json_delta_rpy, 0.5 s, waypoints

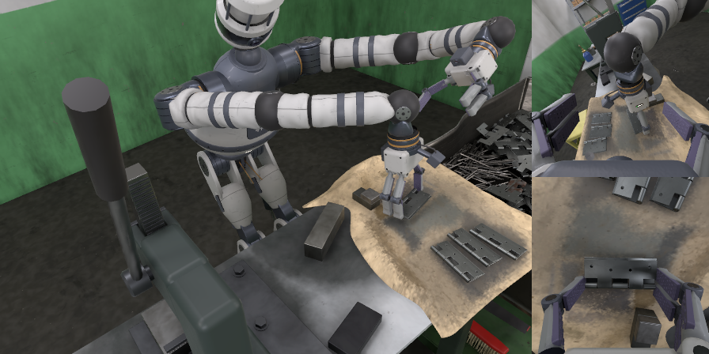R 556 73 830, 15 2 -99, 17 -99 0, 100. L 548 157 1028, 9 -90 -42, -91 9 -40, 120. Camera 990 -560 1487, -68 42 -61, 59 80 -10

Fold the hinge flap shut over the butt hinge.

{"right": {"position": {"x": 1.3, "y": 1.0, "z": -11.5}, "rotation": {"roll": 0.1, "pitch": -0.1, "yaw": -0.2}, "grip": 0.77}, "left": {"position": {"x": -0.1, "y": -0.2, "z": 0.1}}}
